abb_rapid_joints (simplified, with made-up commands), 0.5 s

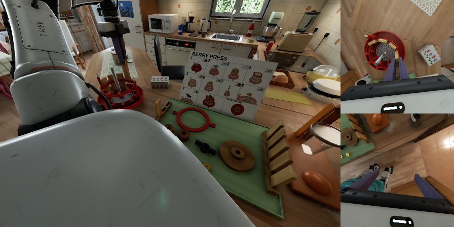R joints -12 130 47 106 137 -102 43, 330 -280 347, 0 0 -100, 0 -100 0, 128. L joints 7 121 -30 53 -53 93 70, 244 741 239, 0 0 -100, 89 45 0, 11. Torso joints 398. Base. Head 58 44. Camera 114 70 471, 38 61 -69, 85 -53 0
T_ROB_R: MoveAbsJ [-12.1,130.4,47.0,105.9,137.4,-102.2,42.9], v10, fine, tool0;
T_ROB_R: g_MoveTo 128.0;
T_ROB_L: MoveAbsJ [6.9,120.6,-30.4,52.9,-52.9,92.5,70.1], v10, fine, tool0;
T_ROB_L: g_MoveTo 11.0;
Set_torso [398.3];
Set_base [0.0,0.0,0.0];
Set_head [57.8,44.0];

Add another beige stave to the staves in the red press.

T_ROB_R: MoveAbsJ [-12.0,130.4,47.0,105.8,137.5,-102.3,42.9], v10, fine, tool0;
T_ROB_L: MoveAbsJ [13.0,116.8,-37.4,60.1,-56.0,85.2,73.3], v150, fine, tool0;
T_ROB_L: g_MoveTo 0.3;
Set_torso [397.5];
Set_head [57.7,44.0];
